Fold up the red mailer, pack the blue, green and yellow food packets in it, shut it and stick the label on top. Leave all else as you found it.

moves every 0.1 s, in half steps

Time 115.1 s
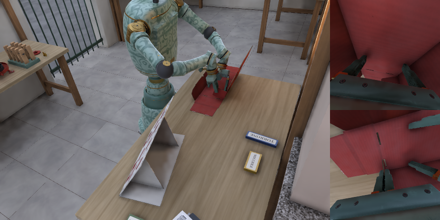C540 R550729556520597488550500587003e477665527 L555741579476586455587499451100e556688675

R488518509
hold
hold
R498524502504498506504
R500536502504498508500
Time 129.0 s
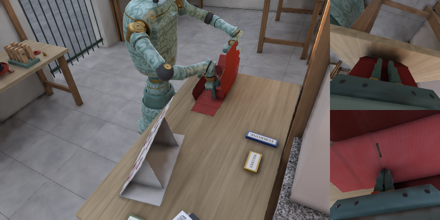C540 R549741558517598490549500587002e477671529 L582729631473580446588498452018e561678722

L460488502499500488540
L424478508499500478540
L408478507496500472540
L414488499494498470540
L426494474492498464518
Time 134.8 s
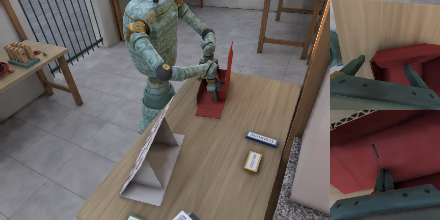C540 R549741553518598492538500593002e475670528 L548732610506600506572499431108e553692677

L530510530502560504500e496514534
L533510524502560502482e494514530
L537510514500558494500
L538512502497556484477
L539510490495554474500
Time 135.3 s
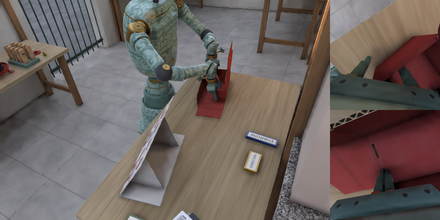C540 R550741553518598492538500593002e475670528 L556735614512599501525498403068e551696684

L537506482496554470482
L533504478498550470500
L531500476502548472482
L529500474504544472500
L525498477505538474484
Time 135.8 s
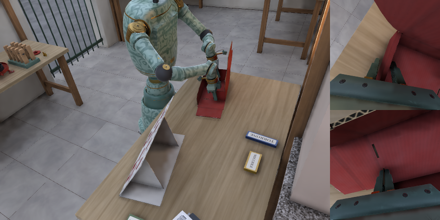C540 R550741553518598492538500593002e476670528 L564735609535593490478498402032e551696685

L517500489503524484500
L508502498500510494491
L504500502492504502500
L500500500486506507495
L502498500490504505495
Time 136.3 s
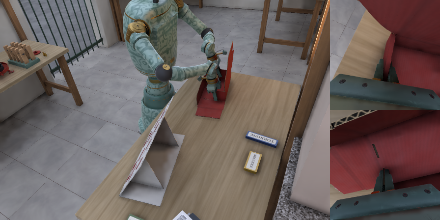C540 R550741553518598492539500592002e476670528 L567735608539590483466497406010e553695689

L500496502496500502495
L500494502502498500500
L500492500506496500500
L500492500
hold
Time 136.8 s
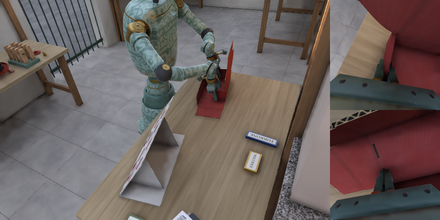C540 R550741553519598493538499592002e475670528 L567734609541591488468502405008e553694687

hold
L504510500500500500507
L504524500
L504532500
L504540502
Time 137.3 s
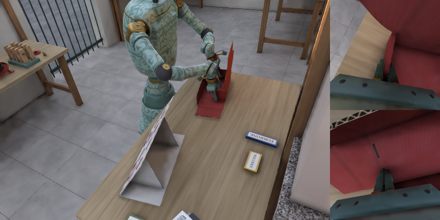C540 R550741553518598492538500592002e476670528 L567737609541590487468501405009e552695687

L502542502502500502500
L500542502
L502540502
L504536502500500496507
hold
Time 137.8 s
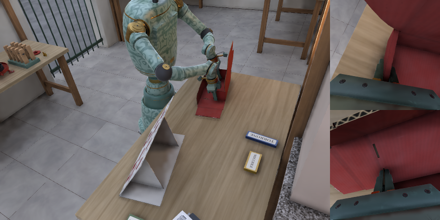C540 R550741553518598492538500592002e476670528 L567739609538592488468501405009e552695687

hold
hold
hold
hold
L504534500500500492509
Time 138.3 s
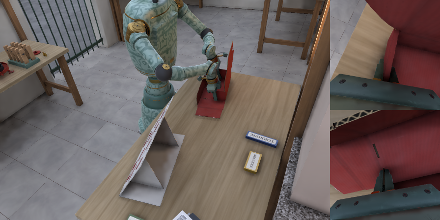C540 R550741553518598492538500592002e476670528 L567739609538592488468501405009e552695687

hold
L506534500
hold
hold
hold
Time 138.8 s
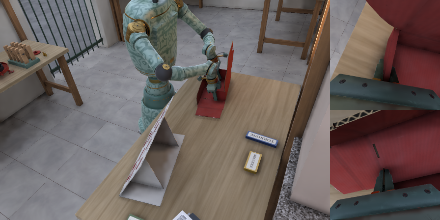C540 R550741553518598492538500592002e476670528 L566739609537592488468500405010e552695687

hold
L506534500
hold
hold
R504504498500500500500 L504502498500500500500
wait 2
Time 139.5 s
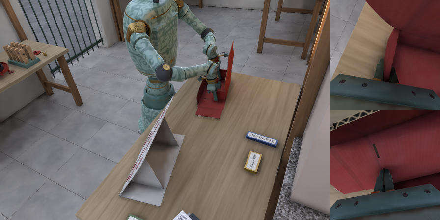C540 R550741553518598492539500592002e476670528 L567739608535593488467501405009e553695687

hold
hold
L500518500504498496490
L500528500506498496500
L498530500508496496500
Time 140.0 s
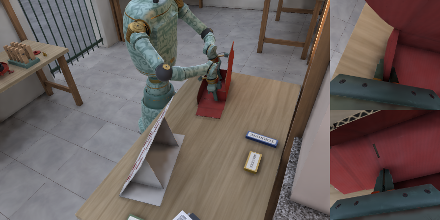C540 R550741553518598492539500592002e476670528 L567739608535593489467501406009e553695686

hold
L500530502506496496500
hold
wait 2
R502496498500492502516
R504490496500486502532
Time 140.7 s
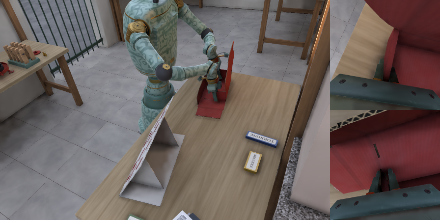C540 R550740553518598493535500593032e476670528 L567739608536593489467501405009e552695686

R508486502500490500500
R511486513500496498512
R518486531498498494500
R525486547495500488504
R533488550495500482500
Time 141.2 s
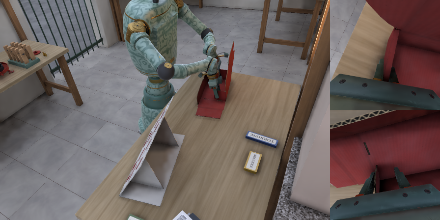C540 R554736560525597491533501595051e478669529 L567739608536593489467501405009e552695686

R537488548495500478500
R542492536495500480500
R543496526495500484500
R537500512497500490500
R522502503498498496495
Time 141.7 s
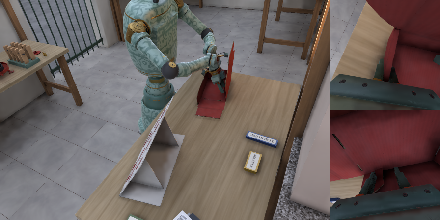C540 R564734567537592487533500595050e484672535 L567739608536593489467501405009e552695686

R496504496500494506500
R469504490501490514489
R439504483501484524500
R419504478502476530492
R414502467502464530500
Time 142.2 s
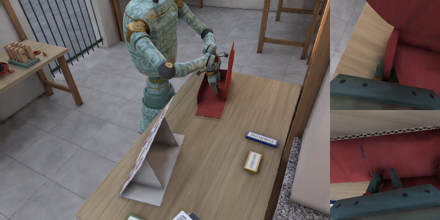C540 R550735564523597492517504598028e480669530 L567739608536593489467501405009e552695686

R423502456502456528496
R437502445499444524500
R450502435497436520500
R457502416499434518500
R459502404499436514506
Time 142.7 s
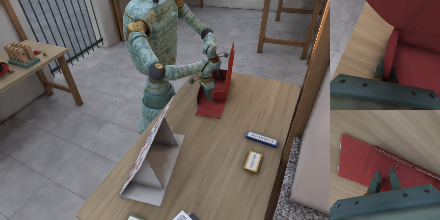C540 R535735547506600498463504593026e467665522 L567739608536593489468501405009e552695686

R459500414499436510500
R453500439498434506510
R425500476498434502500
R404500507498442498500
R433498512498464498500
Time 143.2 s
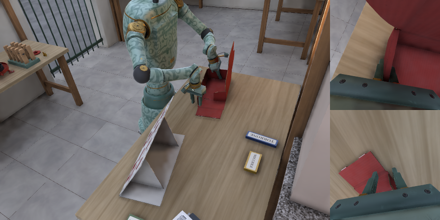C540 R516734538505600498420505559040e449662516 L567739608536593489468501405009e552695686

R476500505
R500502500500498502500
hold
R496502502500496500510
R467504516498476498500
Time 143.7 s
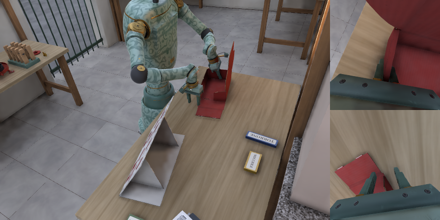C540 R514734539506600498416506554050e446661515 L567739608536593489468501405009e552695686

R442504533496458494500
R463504552494460492500
R507504560495476488503
R540506540499488482500
R551508513503496482504e518508503
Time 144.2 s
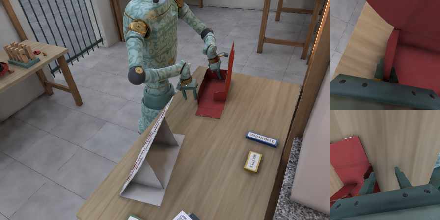C540 R512735551518598496407518532057e442664516 L567739608536593489468501405009e552695686

R562506499516498505500e552502505
R572502502526498529500
R573498518521500525500
R564500537511500509495
R547504549502500502500
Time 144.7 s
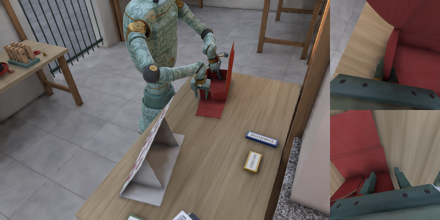C540 R528736556505599511405501532052e460665519 L567739608536593489468501405009e552695686

R531506556498500500483
R519504555490500495500
R511500551485500489485 L498530500
R502498540485502491500
R501496526488502499497
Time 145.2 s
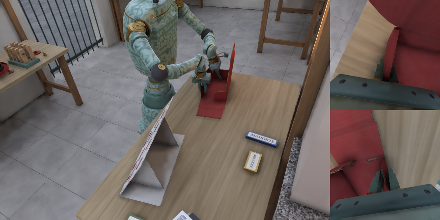C540 R531736569510599500406510532017e470667524 L567739608536593490468502405009e552695686

R501498512492500508500
R502498504499500512517
R500502492502500494500
R497502480502498472538
R490502463502498460500
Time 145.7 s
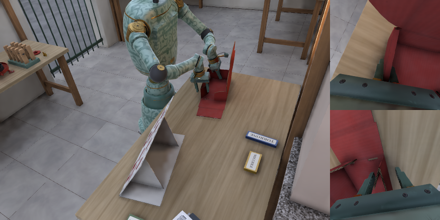C540 R531735568519598499407518532056e469668523 L567739608536593490468502405009e552695686

R487500445500498462500
R486496423
R487492407500500502488
R490494392501498518500
R494500384503496526481
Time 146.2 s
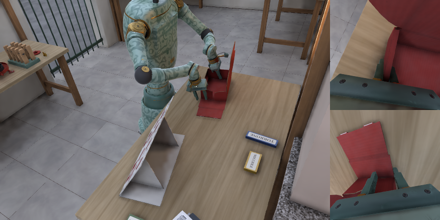C540 R527734545523597499407523530033e450664516 L567739608536593490468502405009e552695686

R499504380503494526500
R505506382503492524489
R512514383503490522500
R518522387503490520500
R515534413501492514500
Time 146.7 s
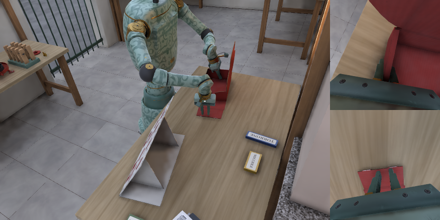C540 R529737515503600505403502523022e457661517 L567739608536593490468502405009e552695686

R511538449
R507534476498498502500
R504524492498500502497
R502514498
R500510500500500500500
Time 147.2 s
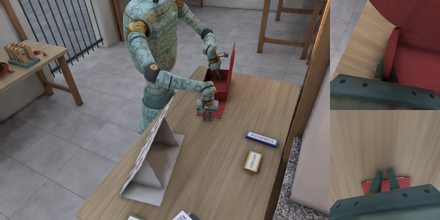C540 R530742510501600504403501522019e462665519 L567739608536593490468502405009e552695686

R500510500
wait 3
R506506502500498500500
R512504505
R513504509
R511504513
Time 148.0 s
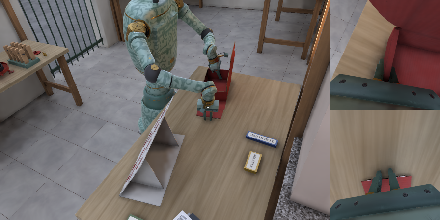C540 R531742511501600503402501522019e463665520 L567739608536593490468502405009e552695686

R509504518
R509504518
R507504516
R507504514504498500500
hold
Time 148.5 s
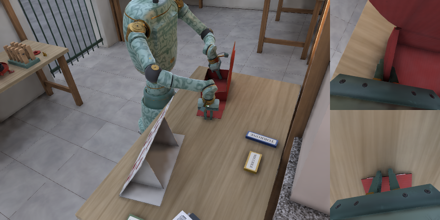C540 R532742512501600502402500522019e463665520 L567739608536593490468502405009e552695686

hold
R505502512499498490500
R505500512499500480500e461494486
R505498512507504474500
R505498514515508475500
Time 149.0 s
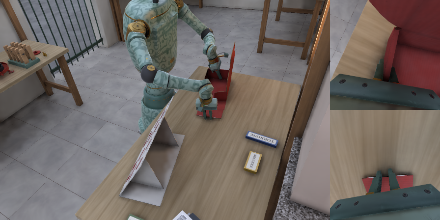C540 R532742512513599501404512524019e457664518 L567739608536593490468502405009e552695686

R505500514521516483500
R503502514526520493500
R503502512532512502500
R505502514535500510500
R507498514533490512500
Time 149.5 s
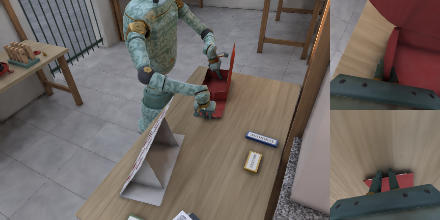C540 R532741513518596521407509537019e455665518 L567739608536593490468502405009e552695686

R509492516531486510500
R511488519526490503500
R511486523524496497500
R514482531526500493500
R512478537528500490500
